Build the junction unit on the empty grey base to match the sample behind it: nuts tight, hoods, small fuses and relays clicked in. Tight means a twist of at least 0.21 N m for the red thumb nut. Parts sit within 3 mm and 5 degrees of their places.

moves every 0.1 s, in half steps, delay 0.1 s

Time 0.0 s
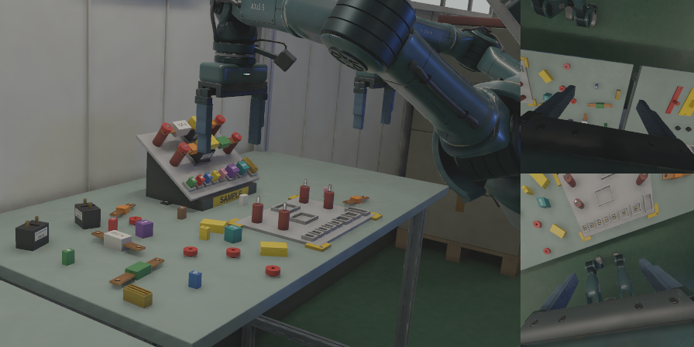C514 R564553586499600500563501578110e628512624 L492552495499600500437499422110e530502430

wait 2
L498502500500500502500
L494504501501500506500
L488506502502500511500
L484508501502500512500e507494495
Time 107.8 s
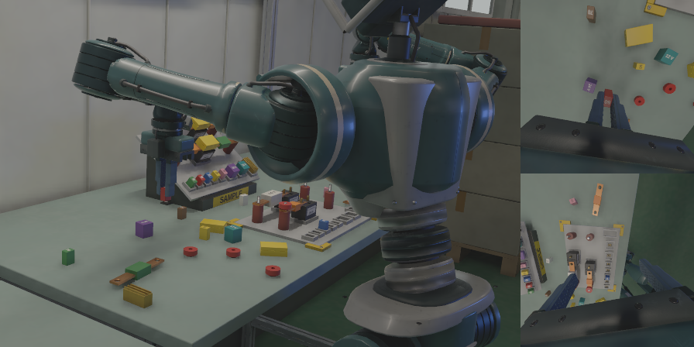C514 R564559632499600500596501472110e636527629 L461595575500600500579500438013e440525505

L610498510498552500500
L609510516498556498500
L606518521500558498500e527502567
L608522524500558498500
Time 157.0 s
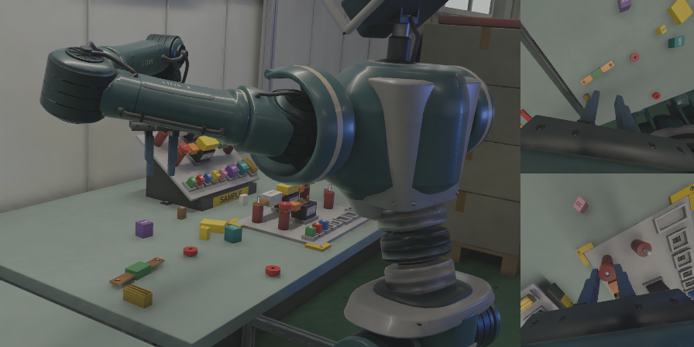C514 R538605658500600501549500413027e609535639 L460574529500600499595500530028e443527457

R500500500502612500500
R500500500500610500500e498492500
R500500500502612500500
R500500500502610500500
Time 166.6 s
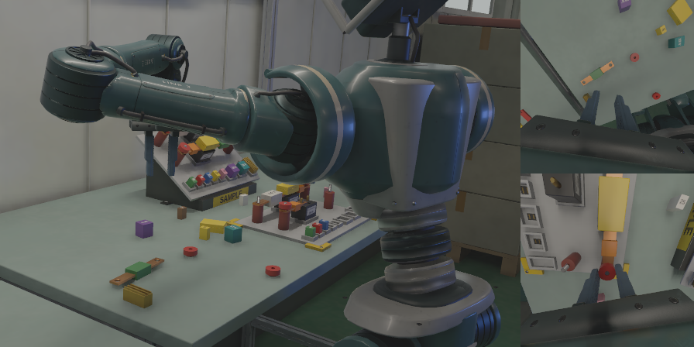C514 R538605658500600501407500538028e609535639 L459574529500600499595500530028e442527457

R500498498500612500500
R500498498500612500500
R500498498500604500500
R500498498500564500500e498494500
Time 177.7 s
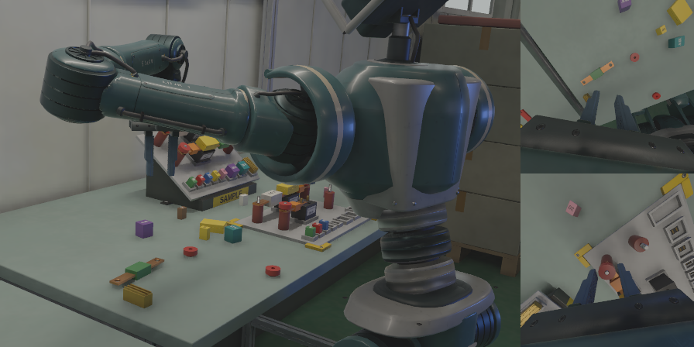C514 R538605657500600499556499417031e608536639 L459574529500600499595500530028e442527457

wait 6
R500502500
hold
hold
R500502500500544500500
R500502500500588500500
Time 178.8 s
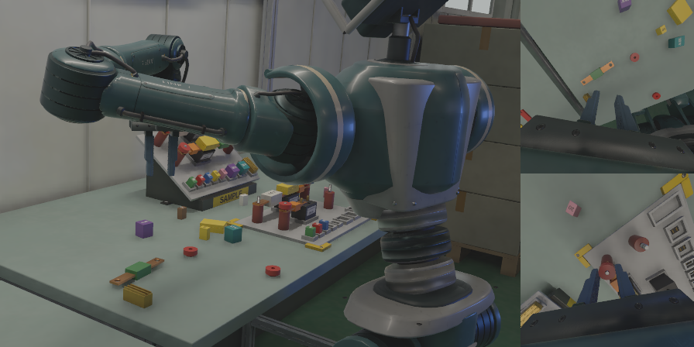C514 R538605657500600499556499417028e608536639 L459574529500600499595500530028e442527457

R500502500502604500500
R500502498502604498500
R500502498502606498500e498492500
R500502498502606500500
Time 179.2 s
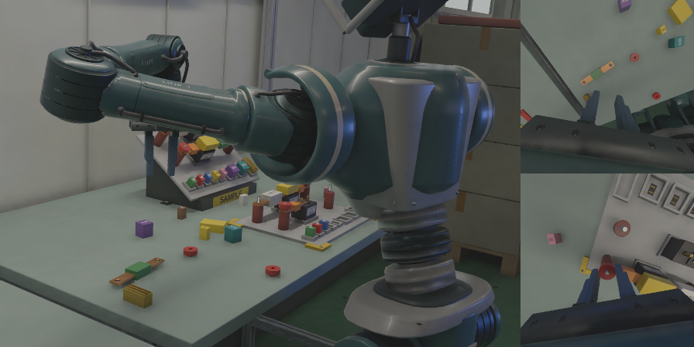C514 R538605657500600499489499401028e609536639 L459574529500600499595500530028e442527457

R500502498502606500500
R500502498500606498500
R500502498500606498500
R500502498502604498500e498494500
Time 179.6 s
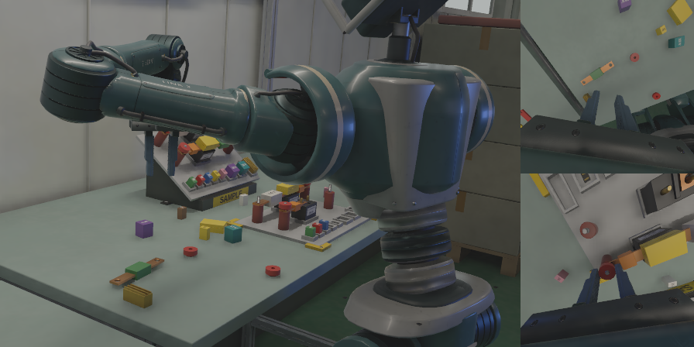C514 R538605658500600499417499445028e609536639 L459574529500600499595500530028e442527457

R500502498502588498500
R500500498500572498500
R500500498500564498500
R500500498500564498500
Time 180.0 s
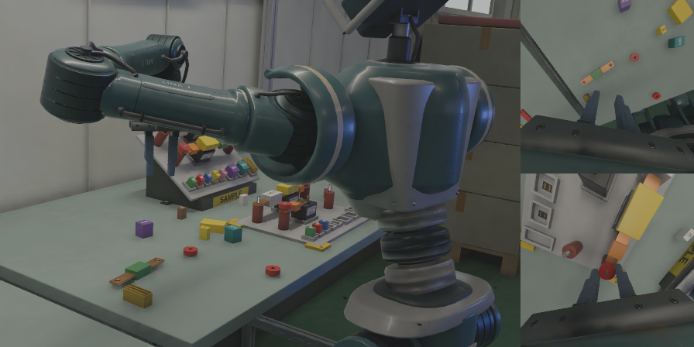C514 R538605658500600500400500498028e609535639 L459574529500600499595500530028e442527457

R500500500500562498500
R500500500500558500500
R502500500500538500500e498492500
hold
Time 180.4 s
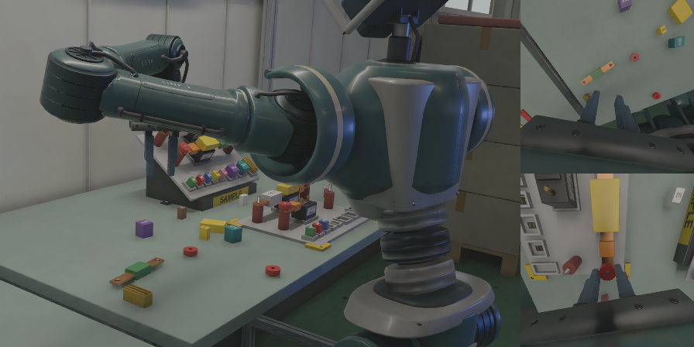C514 R538605657500600499411500545027e608534639 L459574529500600499595500530028e442527457

hold
hold
R502500500500520498500
R502500500500534498500
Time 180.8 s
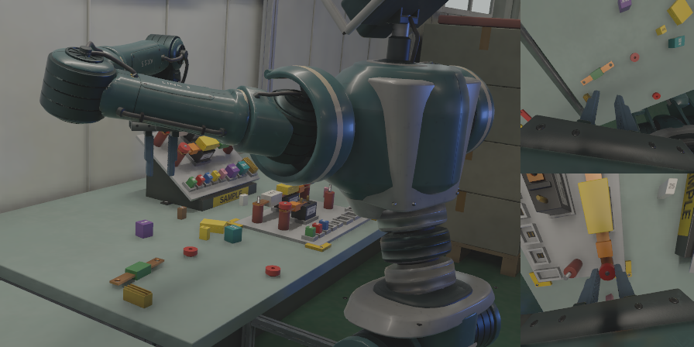C514 R538605657500600499412501548027e608534639 L459574529500600499595500530028e442527457

R502500500500528500500
hold
hold
R502500500500502498513
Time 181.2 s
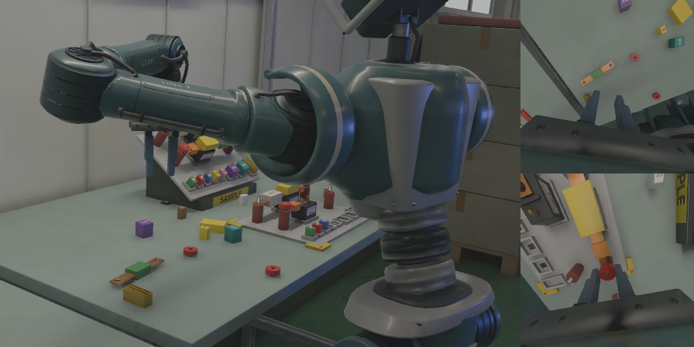C514 R538605657500600499420500560027e608534639 L459574529500600499595500530028e442527457

hold
hold
hold
R498498500
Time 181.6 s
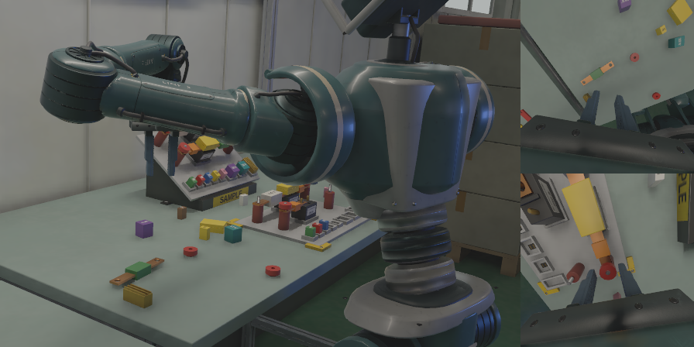C514 R538605657501600499421501561040e608534639 L459574529500600499595500530028e442527457

R498488498500498500500
R499478492500494502500
R502476474500480502500
R505480454500466500507
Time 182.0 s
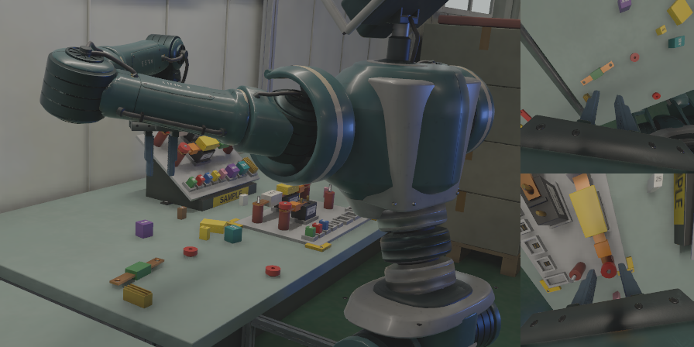C514 R538601655500600499417500556040e610533639 L459574529500600499595500530028e442527457

R505480432500450500500
R506478416498438500500
R509478406498434500500
R510480404498432500500
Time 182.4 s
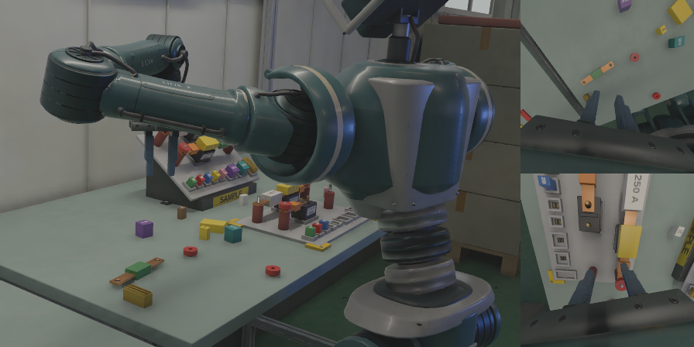C514 R539597638500600500401501516047e613531638 L459574529500600499595500530028e442527457

R509480406498432502500e503484496
R507480406498430502500 Le501496496
R508480404498430500500
R505482406500432500500
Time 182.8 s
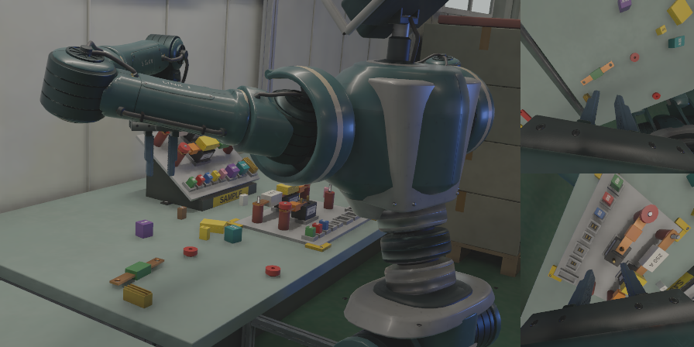C514 R541593617500600499406500465047e612528638 L459574529500600499595500530028e443527457

R501486405498432500500
R495490406498432500500
R491498407498432500500
R487504407498430502500
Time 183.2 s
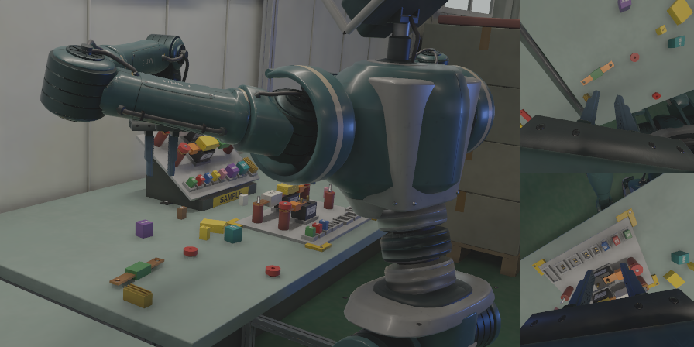C514 R540591597501600500435500424047e601526639 L459574529500600499595500530028e443527457

R483508406498430502500
R479514407498432500500e398494489
R472520410500434500500e388498480
R467524407500432502500e382506468
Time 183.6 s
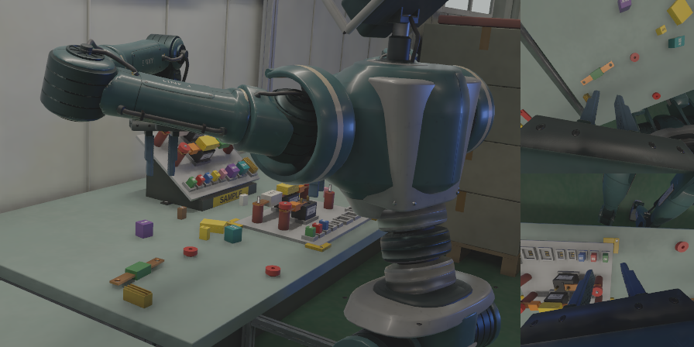C514 R535594577501600500481500402047e579525636 L459574529500600499595500530028e443527457

R462530409498432502500e383516459
R458534410498430500500
R456538412498432500500
R454540409500432502500
